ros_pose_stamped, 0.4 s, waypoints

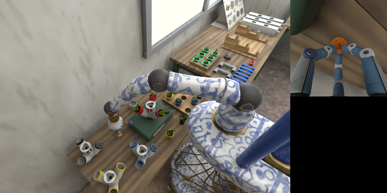R 552 308 38, 0 0 -100, -8 100 0, 13, tips 0 -14 146, 13 8 146, -13 7 146. Base. Camera 71 555 980, 44 -47 -77, -75 -66 -3
pose: {position: {x: 0.5517, y: 0.3079, z: 0.0376}, orientation: {x: 0.038, y: -0.999, z: 0.001, w: 0.000}}
gripper: {position: 0.0134}
thumb: {thumb_x: 0.0000, thumb_y: -0.0137, thumb_z: 0.1459}
index: {index_x: 0.0135, index_y: 0.0079, index_z: 0.1459}
middle: {middle_x: -0.0129, middle_y: 0.0071, middle_z: 0.1460}
base: {forward: 0.0000, left: 0.0000, turn_left: 0.000}

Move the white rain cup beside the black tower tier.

pose: {position: {x: 0.5517, y: 0.3080, z: 0.0425}, orientation: {x: 0.038, y: -0.999, z: 0.001, w: 0.000}}
gripper: {position: 0.0158}
thumb: {thumb_x: 0.0000, thumb_y: -0.0159, thumb_z: 0.1463}
index: {index_x: 0.0138, index_y: 0.0080, index_z: 0.1468}
middle: {middle_x: -0.0142, middle_y: 0.0082, middle_z: 0.1468}
base: {forward: -0.0001, left: -0.0001, turn_left: 0.000}
